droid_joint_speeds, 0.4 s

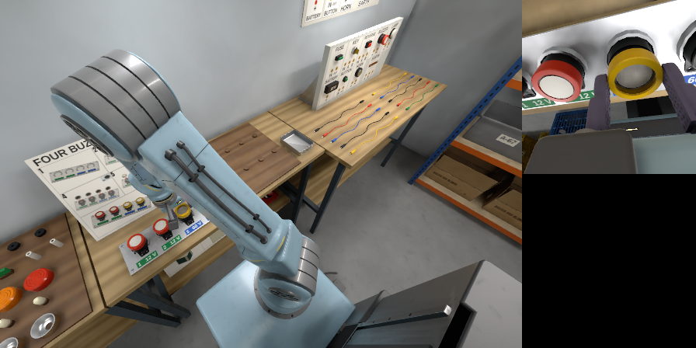R joints -33 30 -17 127 12 30 -7, 435 135 860, 0 0 -100, 1 -100 0, 47. Torso joints 484. Base. Camera -2 135 1466, 49 -41 -77, -65 -76 0

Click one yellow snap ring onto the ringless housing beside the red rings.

[0.02, 0.03, 0.03, 0.01, 0.03, -0.05, 0.00, 0.50, 0.000, 0.000, 0.000, 0.000]
